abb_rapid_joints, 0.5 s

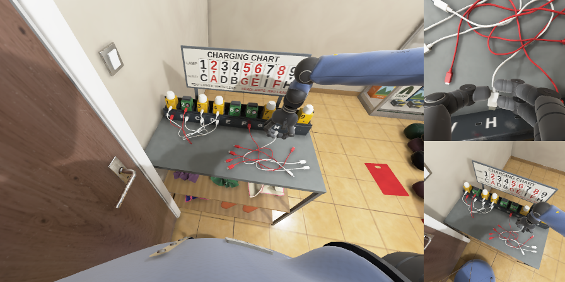R joints 103 51 -118 114 -69 0 82, 681 -320 68, 1 1 -100, 37 93 2, 7, tips 0 -17 158, 15 8 160, -15 15 160. Torso joints 701. Base. Camera 132 -3 710, 62 2 -79, 3 -100 0
MoveAbsJ [103.0,51.0,-118.3,113.6,-69.3,0.0,82.5], vmax, fine, tool0;
g_MoveTo 6.5;
Set_thumb [0.0,-17.3,158.4];
Set_index [15.2,8.4,160.1];
Set_middle [-15.2,15.1,159.9];
Set_torso [701.0];
Set_base [0.0,0.0,0.0];

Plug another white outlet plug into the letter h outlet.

MoveAbsJ [102.1,53.1,-120.2,106.6,-67.7,2.0,57.3], vmax, fine, tool0;
g_MoveTo 0.0;
Set_thumb [0.0,-2.3,148.9];
Set_index [15.2,-4.1,152.3];
Set_middle [-15.2,1.0,152.8];
Set_base [0.1,0.0,0.1];
